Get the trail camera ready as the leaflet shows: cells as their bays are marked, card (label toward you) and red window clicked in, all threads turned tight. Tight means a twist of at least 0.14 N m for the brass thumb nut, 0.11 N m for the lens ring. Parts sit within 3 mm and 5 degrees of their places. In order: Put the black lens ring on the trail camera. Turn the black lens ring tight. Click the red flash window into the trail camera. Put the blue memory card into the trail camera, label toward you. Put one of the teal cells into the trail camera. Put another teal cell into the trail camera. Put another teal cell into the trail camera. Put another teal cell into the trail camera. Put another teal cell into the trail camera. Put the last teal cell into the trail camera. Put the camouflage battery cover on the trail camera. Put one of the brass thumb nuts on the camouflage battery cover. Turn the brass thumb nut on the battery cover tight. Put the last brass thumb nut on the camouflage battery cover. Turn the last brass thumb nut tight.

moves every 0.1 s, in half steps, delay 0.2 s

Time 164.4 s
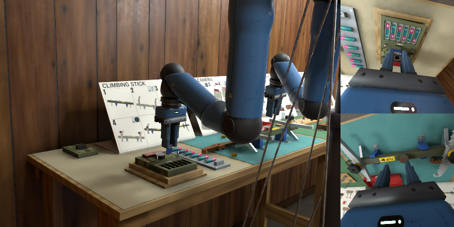C510 R611569628498598518426510434042e622544546 L499581528499600502424501435023e544545464

hold
L500500500500500500500
hold
hold
L501504498
L501508498
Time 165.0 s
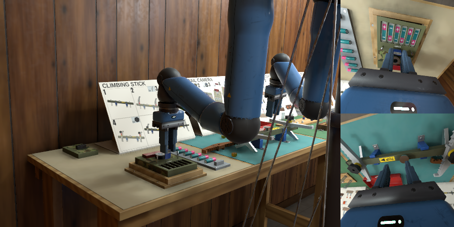C510 R611569628498598518426510434042e622544546 L499583528500600500424500435023e543545465

L500510500
L500508500
L500508500
L500506500
hold
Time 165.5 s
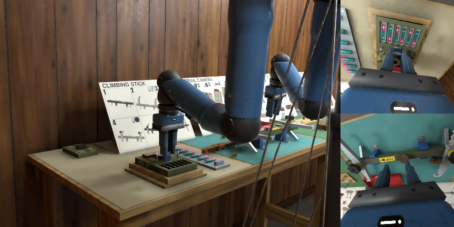C510 R611569628498598518426510434042e622544546 L499585527500600500424500435023e544545464

hold
L500510500
L500520500
L501522498
L501522498
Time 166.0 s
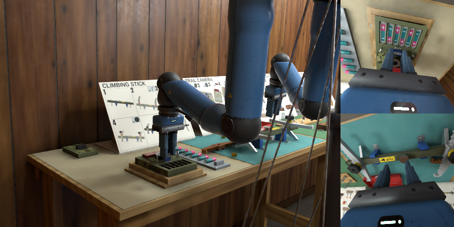C510 R611569628498598518426510434042e622544546 L499587528500600500424500435023e544545464

L501518498
L501516498
hold
hold
R497500501 L501508498
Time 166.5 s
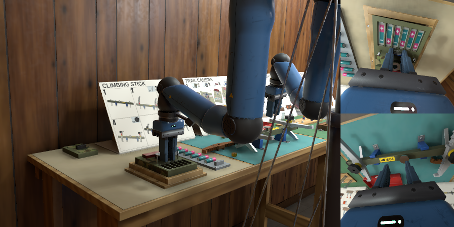C510 R611569628498598518426510434042e622544546 L499590528500600500424500435023e544545463

L501504498
L501502498
L501500498
hold
hold
